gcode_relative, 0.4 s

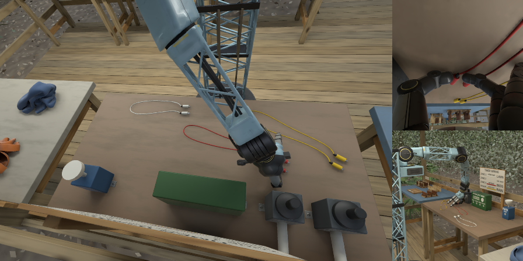R 728 228 8, -9 42 -90, -99 -9 6, 17, tips 0 -21 158, 30 122 159, 0 19 160, -30 124 158. Camera 967 37 698, -48 -17 -86, -13 98 -13

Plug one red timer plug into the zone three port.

G91 G1 X0.0 Y0.0 Z0.0 A0.0 B0.0 C0.0 S3.5
M100 (thumb) 0.0 2.5 0.1
M100 (middle) 0.0 -4.9 0.1
